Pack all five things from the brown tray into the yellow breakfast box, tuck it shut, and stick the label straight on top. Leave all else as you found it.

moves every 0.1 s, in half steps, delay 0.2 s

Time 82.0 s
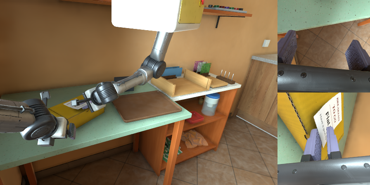C525 R443603419433559544451419533014e524564462 L440599359490577563599500516094e437509269

R469506521492500490500
R474520518
R487530509
R495530503
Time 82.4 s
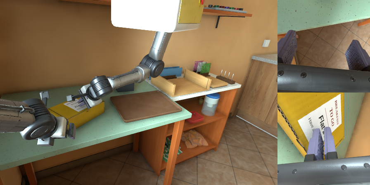C525 R439603422438567541444426537002e522563463 L440599359490577563599500516094e437509269

R500520500
hold
hold
hold
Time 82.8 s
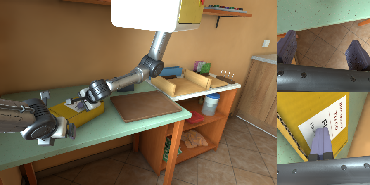C525 R437607423437566541445425537000e521563463 L440599359490577563599500516094e437508269

R502494499
R500482500
R485476510
R469480521e475490516
R460494526
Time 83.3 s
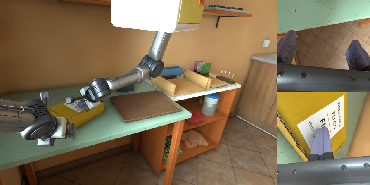C525 R437604423438567541444426537000e521563464 L440599359490577563599500516094e437509269

R463508523
R479522515
R492524506
R500518500
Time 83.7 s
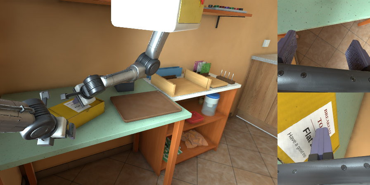C525 R430605428438567541444426537000e516561465 L440599359490577563599500516094e437508269

R501504498
R501494498
R500484500
R485478510
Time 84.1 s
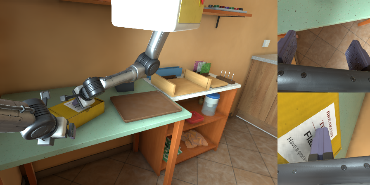C525 R429607428438567541445425537000e516561465 L440599359490577563599500516094e437508269

R469482521
R460494526
R465508523
R479520515
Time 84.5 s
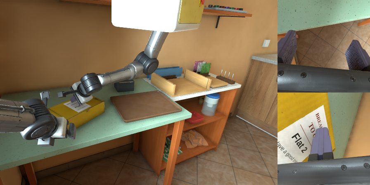C525 R424603431438567541444426537000e513560466 L440599359490577563599500516094e437508269

R492524506
R500516500
hold
R502496499
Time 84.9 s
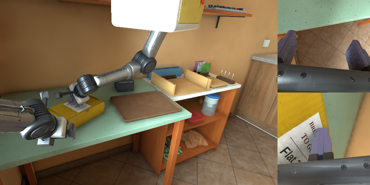C525 R421606433437567541445425537000e511560466 L440599359490577563599500516094e437508269

R502488499
R502486499
hold
hold
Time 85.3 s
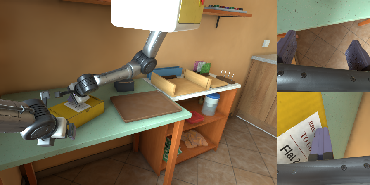C525 R422605433438567541444426537000e512560466 L440599359490577563599500516094e437509269

hold
R505484495
R515468490500500500540
R532450480500500500540e512502509
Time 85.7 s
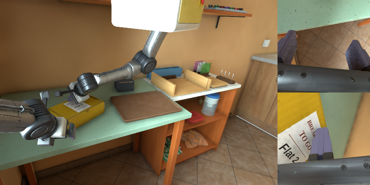C525 R422603433438567541444426537000e512560467 L440599359490577563599500516094e437508269

R548442468501500498540
R564448457500500500540
R574460450500500500540
R578468449500500500540
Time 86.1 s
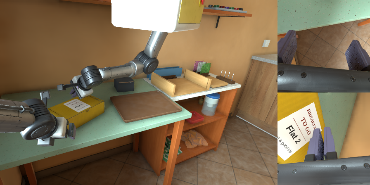C525 R429594428438567540444426537010e514560468 L440599359490577563599500516094e437509269

R573472452502500501536
R559478460e525508484
R541484472
R520490487
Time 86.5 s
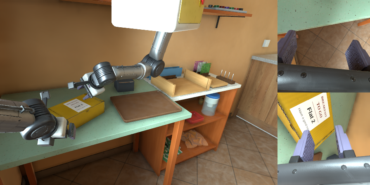C525 R446587417438567540444426536051e524563464 L440599359490577563599500516094e437508269

R507498496
hold
hold
hold
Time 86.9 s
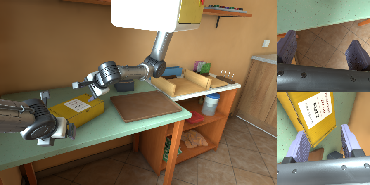C525 R449586415438567541444425536060e525564463 L440599359490577563599500516094e437509269

hold
hold
hold
hold
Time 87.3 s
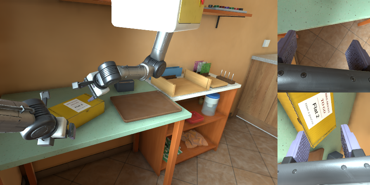C525 R449586415438567541444425536060e525564463 L440599359490577563599500516094e437509269

hold
hold
hold
hold
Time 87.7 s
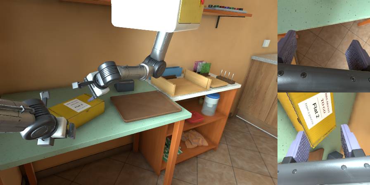C525 R449586415438567541444425536060e525564463 L440599359490577563599500516094e437509269

done
